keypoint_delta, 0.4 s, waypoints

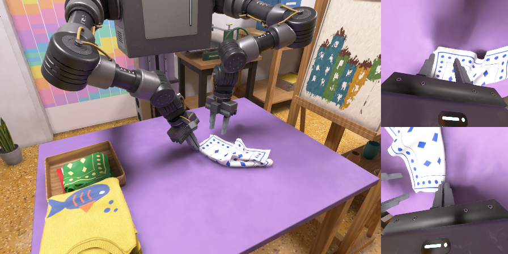R 17 511 707, 43 90 11, -57 36 -74, 2. L 105 483 781, -7 99 -7, 73 0 -68, 46. Base. Camera 1335, 0 52 85, 100 0 0

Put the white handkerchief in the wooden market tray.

R500500500498501497503498503 L485536497509501505505501502 B500500500
